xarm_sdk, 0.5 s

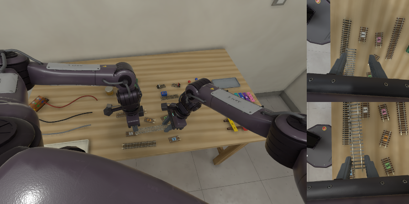R 448 129 94, -26 34 -90, 80 60 0, 29. L 377 256 141, 1 0 -100, 79 61 0, 50. Camera 121 35 774, 52 26 -82, 44 -90 0
right.set_servo_cartesian([447.6, 129.4, 94.2, -180.0, -25.3, 127.0])
right.set_gripper_position(224)
left.set_servo_cartesian([376.5, 256.0, 140.9, 179.8, 0.4, 127.5])
left.set_gripper_position(387)

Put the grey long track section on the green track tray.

right.set_servo_cartesian([447.8, 129.6, 94.2, -180.0, -25.3, 127.0])
right.set_gripper_position(0)
left.set_servo_cartesian([367.8, 235.1, 140.8, 180.0, 0.4, 127.5])
